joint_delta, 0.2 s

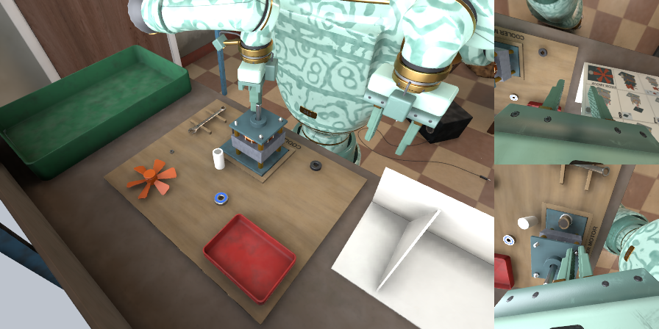R joints 103 19 -78 124 -127 124 126, 360 -34 951, 0 0 -100, -90 -43 0, 9. L joints 152 65 -117 137 150 -108 102, 352 260 1011, 1 0 -100, -1 100 0, 46. Torso joints 226. Base. Camera 777 320 1375, -47 -44 -76, -66 75 -3

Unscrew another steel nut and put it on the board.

R529504478499539461253491 L503500501500504498501500 T499 B500500500
